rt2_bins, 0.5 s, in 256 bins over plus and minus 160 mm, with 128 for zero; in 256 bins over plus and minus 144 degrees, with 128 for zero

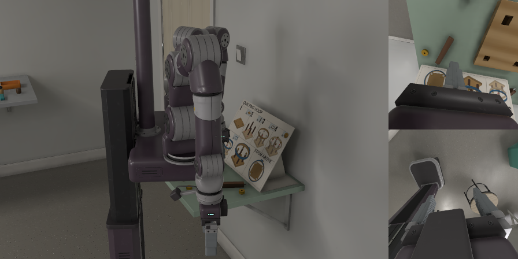R 117 -397 229, 0 0 -100, 0 -100 0, 94. L 224 338 130, 14 -1 -99, -34 94 -5, 0. Base. Camera 31 -1463 972, 4 93 -37, 100 -5 -1

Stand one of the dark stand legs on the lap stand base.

0 128 128 128 128 128 128 0 141 121 129 127 136 124 160 128 128 128
